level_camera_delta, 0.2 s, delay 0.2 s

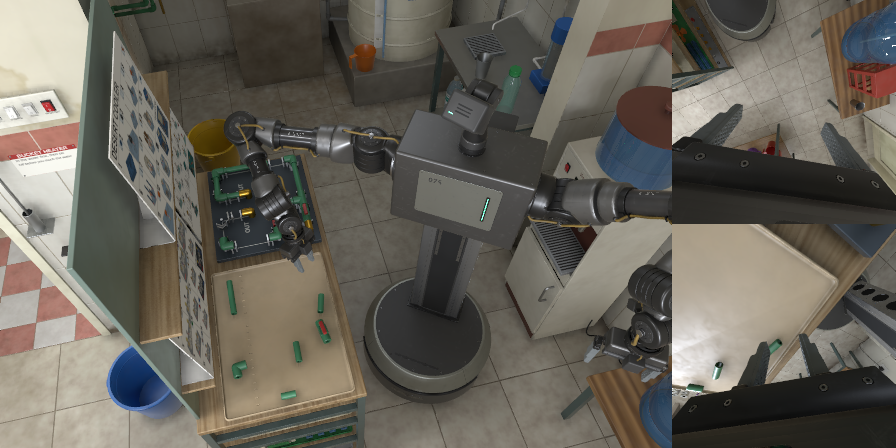R -146 1436 888, 19 97 -14, 59 0 81, 42. L 583 1151 430, 0 100 0, 92 0 -38, 110. Camera 1549, -3 81 59, 100 3 0

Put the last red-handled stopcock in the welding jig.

R526500408494531494500 L500500500
